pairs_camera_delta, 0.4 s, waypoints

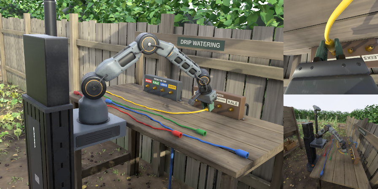R 359 68 1468, 28 82 50, -65 -22 72, 24. Base. Camera 484, 4 -97 -25

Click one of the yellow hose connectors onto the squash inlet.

position x=+4 y=+8 z=+6 rotation rx=+0.0 ry=-0.2 rz=-0.2 grip=-23 | base forward=+0 left=+0 turn_left=+0.0
